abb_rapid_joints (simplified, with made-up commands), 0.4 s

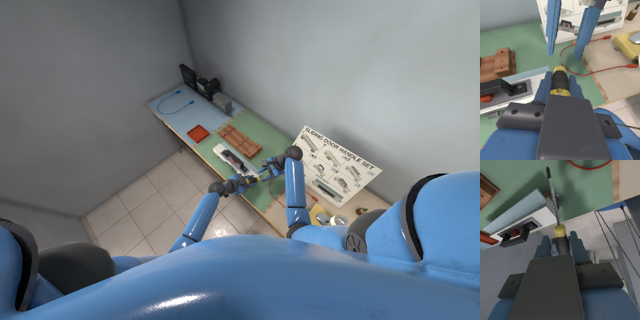R joints 8 2 103 29 -105 70, 447 -162 924, 2 47 -88, -94 -29 -18, 40. L joints -27 -5 90 52 -45 -77, 436 -106 896, 34 -80 -50, -94 -28 -18, 33. Torso joints 774. Base. Camera 97 -6 1684, 51 -5 -86, -10 -100 0
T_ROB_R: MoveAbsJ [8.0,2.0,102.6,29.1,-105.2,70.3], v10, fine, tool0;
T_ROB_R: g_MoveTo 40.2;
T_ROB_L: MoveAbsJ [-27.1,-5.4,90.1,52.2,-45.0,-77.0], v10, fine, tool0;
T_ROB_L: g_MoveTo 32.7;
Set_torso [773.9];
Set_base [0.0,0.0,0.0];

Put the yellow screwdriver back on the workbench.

T_ROB_R: MoveAbsJ [5.5,1.3,98.0,28.5,-99.5,69.9], v100, fine, tool0;
T_ROB_L: MoveAbsJ [-27.1,-5.5,90.2,52.2,-45.1,-77.1], v10, fine, tool0;
T_ROB_L: g_MoveTo 22.7;
Set_base [-0.2,0.0,0.0];
